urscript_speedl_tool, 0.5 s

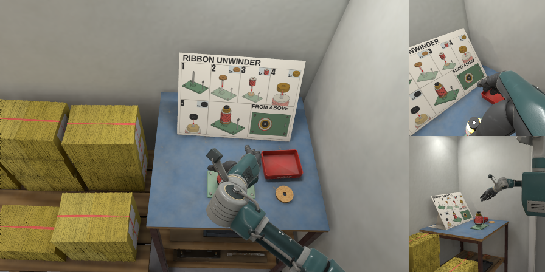R 100 761 441, -30 71 63, 88 -5 47, 96, tips 15 -12 123, 21 106 124, 4 106 125, -12 107 122, -28 104 102. Base. Camera 1821, 3 83 56, 100 -4 0

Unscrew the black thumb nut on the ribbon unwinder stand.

speedl(in_tool([-0.034, 0.009, -0.010, -0.03, -0.05, 0.14]), a=5)
rq_move(0)
set_thumb([0.000, 0.000, 0.000])
set_index([0.000, 0.000, 0.000])
set_middle([0.000, 0.000, 0.000])
set_ring([0.000, 0.000, 0.000])
set_little([0.000, 0.000, 0.000])
set_base([0.000, 0.000, 0.000])
